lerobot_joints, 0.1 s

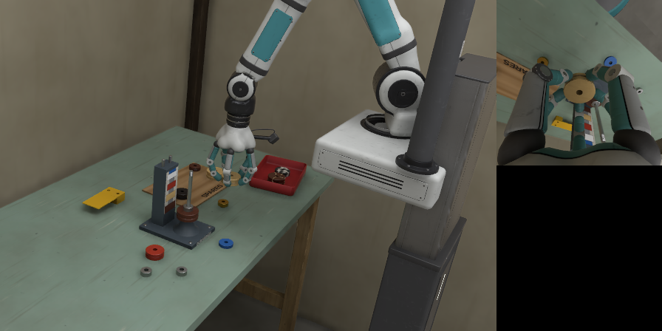R joints -25 24 133 0 22 -48, 401 157 151, 0 0 -100, 30 96 0, 47, tips 0 -31 146, 30 -10 146, 18 26 146, -19 26 146, -29 -10 146. Torso joints 788. Camera -269 1315 789, 43 -80 -41, -85 -52 12
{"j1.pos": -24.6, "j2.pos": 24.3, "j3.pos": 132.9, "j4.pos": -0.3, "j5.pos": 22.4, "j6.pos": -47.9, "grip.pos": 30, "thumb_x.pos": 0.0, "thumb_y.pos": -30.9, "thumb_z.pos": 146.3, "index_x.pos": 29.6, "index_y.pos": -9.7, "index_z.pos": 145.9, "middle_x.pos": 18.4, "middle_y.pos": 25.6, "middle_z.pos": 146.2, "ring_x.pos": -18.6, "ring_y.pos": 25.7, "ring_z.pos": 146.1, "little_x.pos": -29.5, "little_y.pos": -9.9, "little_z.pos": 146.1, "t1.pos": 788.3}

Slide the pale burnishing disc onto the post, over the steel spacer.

{"j1.pos": -26.8, "j2.pos": 19.9, "j3.pos": 129.9, "j4.pos": -0.3, "j5.pos": 30.1, "j6.pos": -47.4, "grip.pos": 20, "thumb_x.pos": 0.0, "thumb_y.pos": -24.6, "thumb_z.pos": 144.1, "index_x.pos": 21.5, "index_y.pos": -6.9, "index_z.pos": 143.0, "middle_x.pos": 12.9, "middle_y.pos": 17.9, "middle_z.pos": 143.0, "ring_x.pos": -13.1, "ring_y.pos": 18.5, "ring_z.pos": 143.1, "little_x.pos": -20.8, "little_y.pos": -6.9, "little_z.pos": 143.0, "t1.pos": 788.2}
